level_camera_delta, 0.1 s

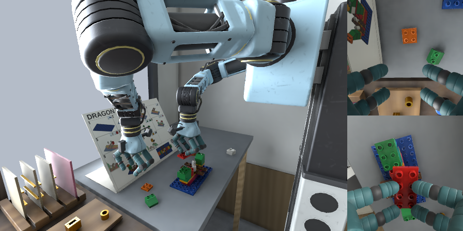R 52 313 605, 1 100 1, -69 0 73, 14, tips 19 -15 109, 19 16 109, -19 15 110, -19 -15 109. L -132 330 517, 0 100 0, 83 0 -56, 41, tips 19 29 113, 19 -29 113, -19 -28 113, -19 28 113. Base. Camera 421, 0 26 97, 100 0 0

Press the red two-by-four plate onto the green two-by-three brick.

R485504453499473501486t500508494i500487491m500487491r500512491 L500500500500500500499t500500500i500501500m500499501r500500500 B500500500
